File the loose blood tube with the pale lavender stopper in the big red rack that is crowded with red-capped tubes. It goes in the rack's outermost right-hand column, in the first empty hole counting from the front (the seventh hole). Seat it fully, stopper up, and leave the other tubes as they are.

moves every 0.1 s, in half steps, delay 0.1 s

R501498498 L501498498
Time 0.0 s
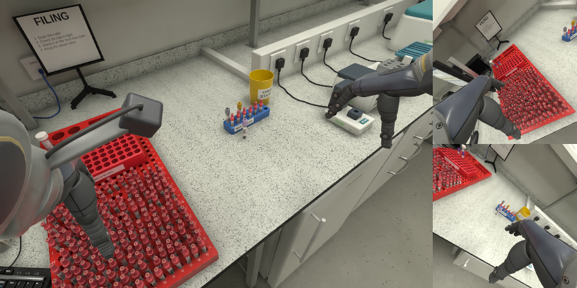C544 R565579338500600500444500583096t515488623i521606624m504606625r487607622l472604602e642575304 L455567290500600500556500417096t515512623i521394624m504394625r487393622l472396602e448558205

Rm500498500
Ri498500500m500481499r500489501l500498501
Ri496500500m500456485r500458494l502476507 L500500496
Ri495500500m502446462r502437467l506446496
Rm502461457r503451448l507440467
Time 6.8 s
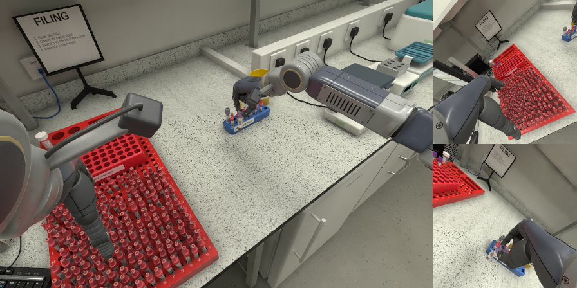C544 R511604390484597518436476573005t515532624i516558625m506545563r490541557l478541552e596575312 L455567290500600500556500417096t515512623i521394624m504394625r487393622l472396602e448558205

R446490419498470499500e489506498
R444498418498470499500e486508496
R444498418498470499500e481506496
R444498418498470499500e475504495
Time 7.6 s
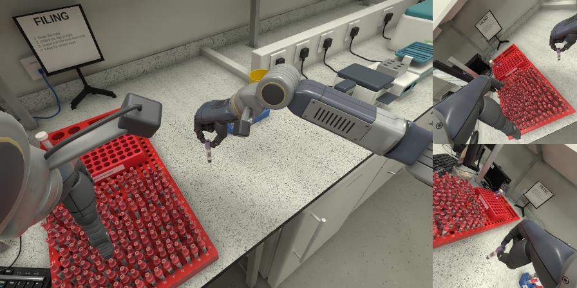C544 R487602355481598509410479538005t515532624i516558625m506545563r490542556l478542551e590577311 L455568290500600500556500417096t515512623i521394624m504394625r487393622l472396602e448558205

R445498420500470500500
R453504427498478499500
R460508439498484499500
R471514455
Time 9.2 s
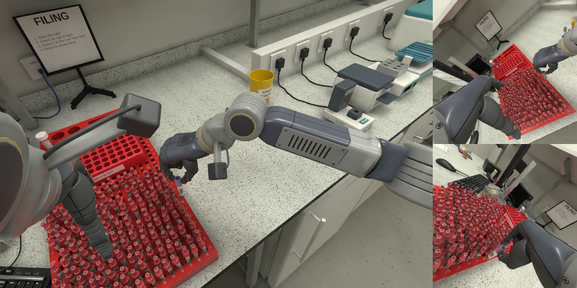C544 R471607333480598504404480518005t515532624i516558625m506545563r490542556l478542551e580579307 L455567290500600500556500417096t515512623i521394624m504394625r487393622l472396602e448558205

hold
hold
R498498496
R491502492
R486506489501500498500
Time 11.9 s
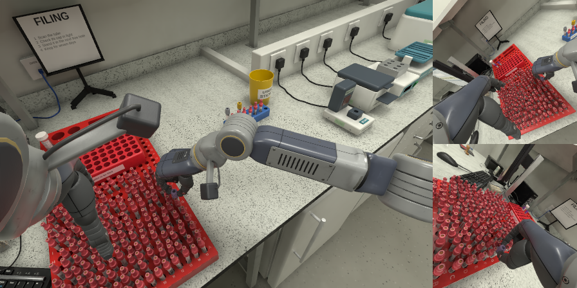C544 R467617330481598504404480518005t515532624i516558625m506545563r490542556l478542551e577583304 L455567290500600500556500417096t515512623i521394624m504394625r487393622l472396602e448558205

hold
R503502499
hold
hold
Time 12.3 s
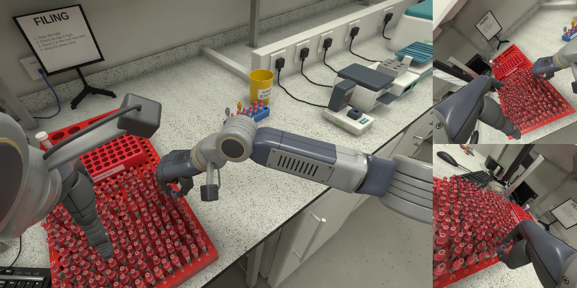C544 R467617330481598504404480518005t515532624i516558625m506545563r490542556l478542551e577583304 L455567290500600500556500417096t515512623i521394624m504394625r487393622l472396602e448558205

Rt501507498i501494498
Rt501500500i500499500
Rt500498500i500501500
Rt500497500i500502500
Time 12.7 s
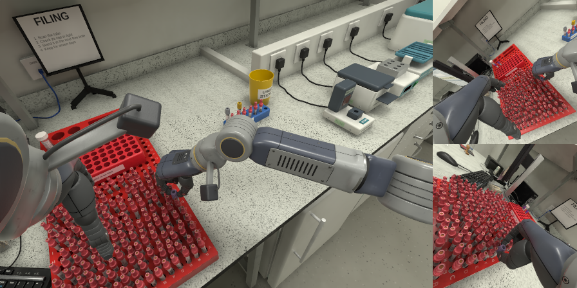C544 R467617330481598504404480518006t515531624i516559625m506545563r490542556l478542551e577583304 L455567290500600500556500417096t515512623i521394624m504394625r487393622l472396602e448558205

Ri500503500
hold
Ri499503500m500500502r500499502l500499501
Ri499503500m500499505r500499504l500499504
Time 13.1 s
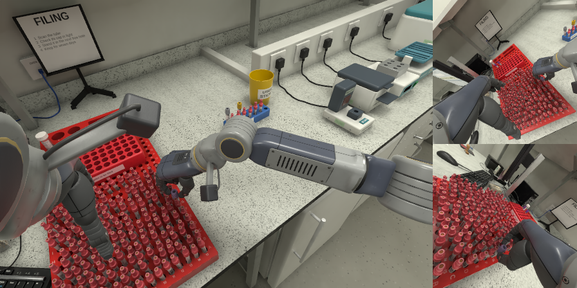C544 R467618330481598504404480518010t515528624i516562625m506545563r490542556l478542551e577583303 L455568290500600500556500417096t515512623i521394624m504394625r487393622l472396602e448558205

R504492498m500497506r500499503l500499503
R504482498m500500505r500499506l501499505
R503468499i500501500m500501504l500500503
R505452499m500500505r500499504l500500503
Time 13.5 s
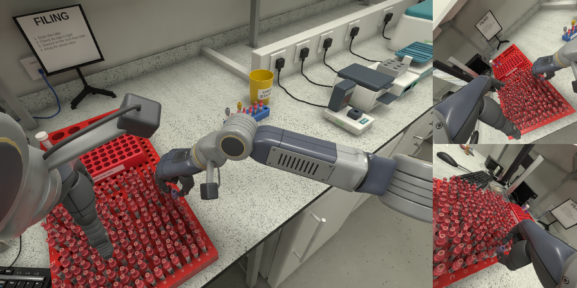C544 R467615330481598504404480518011t515528624i515565625m506543569r490541562l478540556e577583304 L455567290500600500556500417096t515512623i521394624m504394625r487393622l472396602e448558205

R519440500r500500502e510472515
R543436502m500500502r500500502
R565442504m500501501l501499502
R581458504
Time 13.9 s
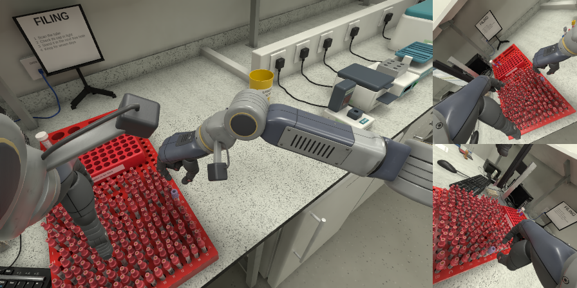C544 R473603331481598504404480518011t515528624i515566625m507543573r490540566l478540558e580578307 L455567290500600500556500417096t515512623i521394624m504394625r487393622l472396602e448558205

R583470505
R577476504
R562480502e546500509
R547486503
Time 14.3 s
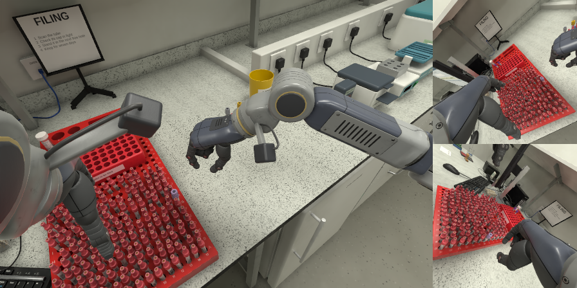C544 R490596332480598504404480518011t515528624i515566625m507544574r490540566l479539560e594581310 L455567290500600500556500417096t515512623i521394624m504394625r487393622l472396602e448558205

R532490501
hold
hold
hold
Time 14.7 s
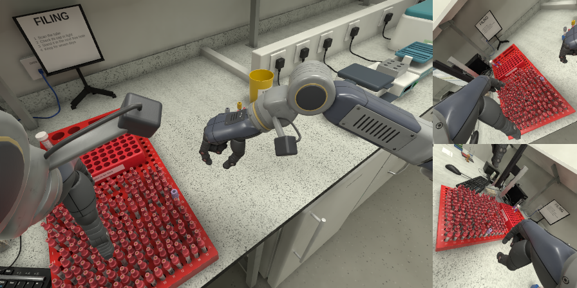C544 R495595333481598504404480518011t515528624i515566625m507544574r490540566l479539560e600581311 L455567290500600500556500417096t515512623i521394624m504394625r487393622l472396602e448558205

hold
hold
R501498498
hold
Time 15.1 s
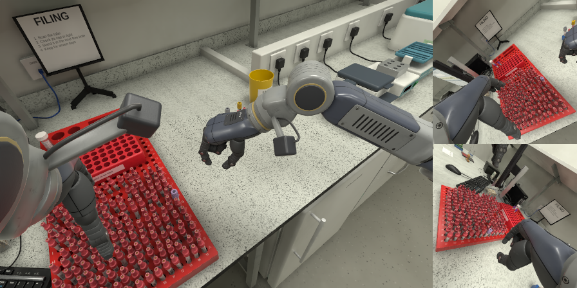C544 R495595333481598504404480518011t515528624i515566625m507544574r490540566l479539560e599581311 L455567290500600500556500417096t515512623i521394624m504394625r487393622l472396602e448558205

hold
hold
hold
hold
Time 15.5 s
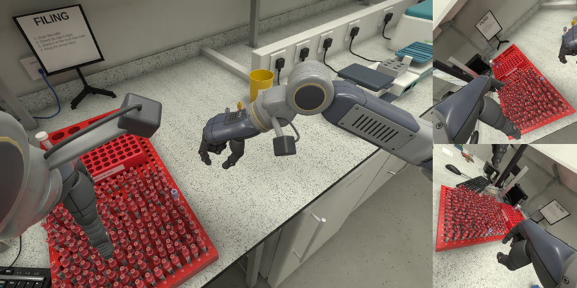C544 R495595333481598504404480518011t515528624i515566625m507544574r490540566l479539560e599581311 L455567290500600500556500417096t515512623i521394624m504394625r487393622l472396602e448558205

done
